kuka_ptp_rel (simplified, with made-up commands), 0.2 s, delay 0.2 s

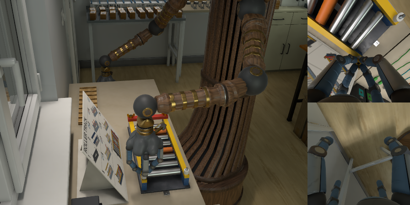R joints 102 46 -112 77 47 -66 -96, 417 -621 559, 0 0 -100, 0 100 0, 195, tips 0 -110 179, 109 0 179, 0 109 179, -109 0 179. L joints 52 70 -87 72 70 -86 -8, 773 448 883, 0 1 -100, -89 46 1, 13, tips 0 16 178, 16 0 178, 0 -16 178, -16 0 178. Torso joints 382. Base. Camera 1288 1249 1753, -48 -71 -51, -84 55 3

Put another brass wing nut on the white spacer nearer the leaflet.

L: PTP_REL {A1 -0.02, A2 0.05, A3 0.13, A4 0.05, A5 0.01, A6 -0.16, A7 0.02}
L: GRIP(0.4)
